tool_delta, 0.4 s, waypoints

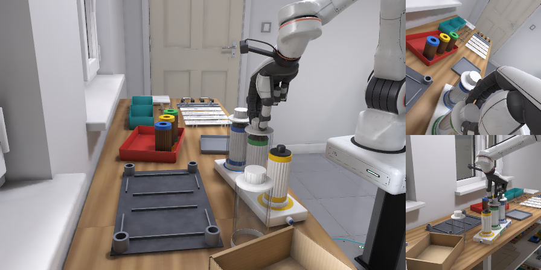R 164 264 880, -2 100 0, -10 0 99, 34, tips 22 38 176, 35 92 178, 10 94 177, -14 60 80, -31 59 72. Base. Camera 484, 1 33 94, 100 -3 0

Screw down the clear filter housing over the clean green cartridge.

R498501506498498585485t505546481i495478492m499477490r500500500l501500500 B500500500
